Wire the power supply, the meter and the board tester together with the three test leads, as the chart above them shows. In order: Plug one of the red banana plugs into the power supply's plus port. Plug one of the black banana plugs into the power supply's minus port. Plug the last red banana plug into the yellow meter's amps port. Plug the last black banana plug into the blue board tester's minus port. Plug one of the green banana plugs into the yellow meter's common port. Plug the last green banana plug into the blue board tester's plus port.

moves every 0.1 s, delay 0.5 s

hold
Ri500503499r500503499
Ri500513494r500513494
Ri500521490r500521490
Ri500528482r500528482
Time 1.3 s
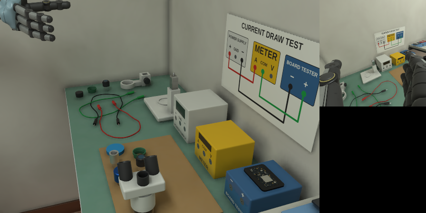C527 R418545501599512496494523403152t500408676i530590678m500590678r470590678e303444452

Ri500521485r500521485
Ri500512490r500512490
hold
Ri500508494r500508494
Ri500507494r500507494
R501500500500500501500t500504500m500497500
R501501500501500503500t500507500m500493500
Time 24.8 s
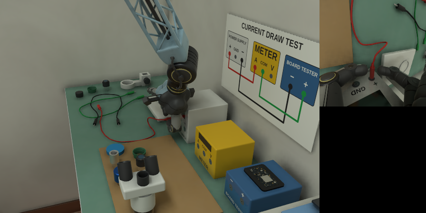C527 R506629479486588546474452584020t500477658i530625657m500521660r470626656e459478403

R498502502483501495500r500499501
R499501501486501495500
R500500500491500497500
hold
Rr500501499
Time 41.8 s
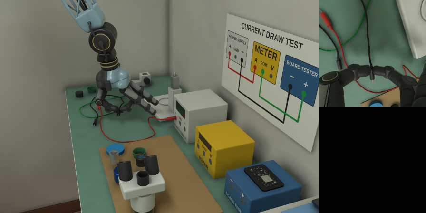C527 R465628492512599511599490488003t500483656i530626656m500510659r470625656e397462469

R505494495502491495500e529492464
R505494496502491495500
R505495494501491494500
R507494493500490493500
R511493491499486491500
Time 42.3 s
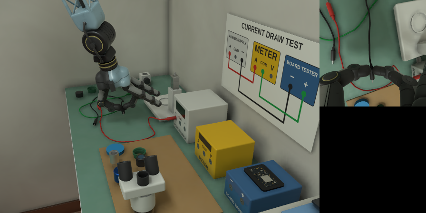C527 R468624489519596519598480505003t500483656i530626656m500510659r470625656e410453453

R514493488498481489500
R518494486496478488500
R520496484494477489500
R520498485492477490500
R522499483492477492500
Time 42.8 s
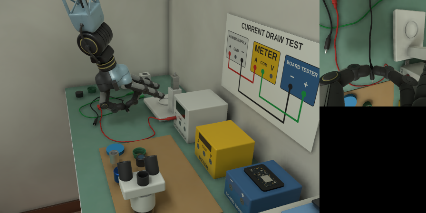C527 R471621486526594524592468523003t500483656i530626656m500510659r470625656e425450433

R522500482492476494500
R522501482493476496500
R522501483496476499500
R521501484499477501500
R518501485501480503500
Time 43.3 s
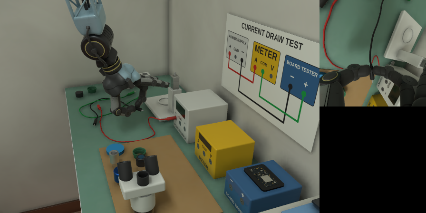C527 R480619479533590527571457556003t500483656i530626656m500510659r470625656e432450422

R514502488503483504500
R513502490504485505500e524517454
R513503489506485505500
R513503491508485506500
R513504489509484507500e524530451
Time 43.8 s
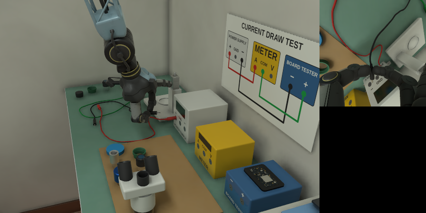C527 R491619470526591531536461584003t500483656i530626656m500510659r470625656e440452409

R515506489512483507500e525538451
R515508490515482507500
R514510488515484507500
R512510490513486506500
R508510494511490504500
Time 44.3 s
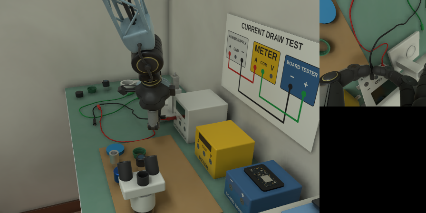C527 R499620464506589545511455589003t500483656i530626656m500510659r470625656e452462385

R506509496508493503500
R504508497505496502500
R502505500503498501500
R500503500
hold
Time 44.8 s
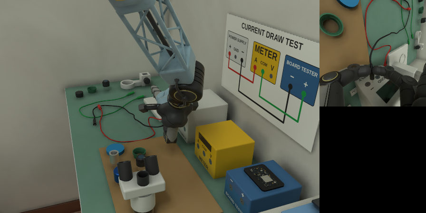C527 R505624459481576562492436577003t500483656i530626656m500510659r470625656e464484362

hold
hold
R501501501
R502503501
R503505502
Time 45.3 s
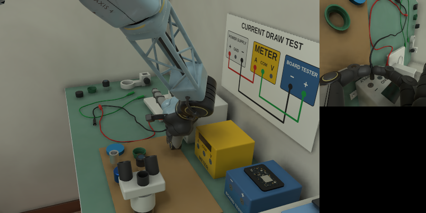C527 R506627458476571566490431571003t500483656i530626656m500510659r470625656e467495356

R504505502499499500500
R505503502
R506501503
R507500502
R508500502
R509500503
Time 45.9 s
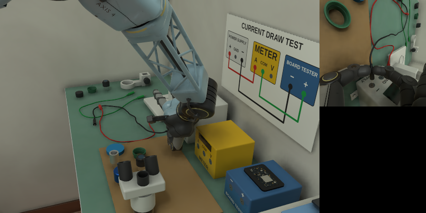C527 R507629458476572566490431572003t500483656i530626656m500510659r470625656e467496356

R509500503
R510500503
R511499503
R511499503
R511499503
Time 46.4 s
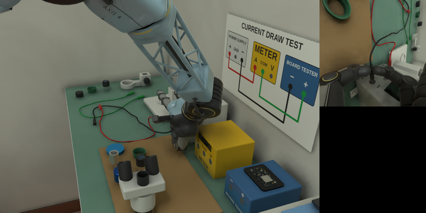C527 R511629460475572565489431572003t500483656i530626656m500510659r470625656e468498359

hold
hold
R508499501
R506499501
R504499500
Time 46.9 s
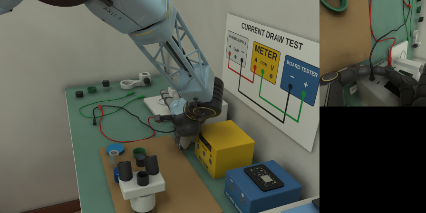C527 R513630461479572566491431572003t500483656i530626656m500509659r470625656e469499359

R501499499
R499499499
R498499499
hold
R499500499
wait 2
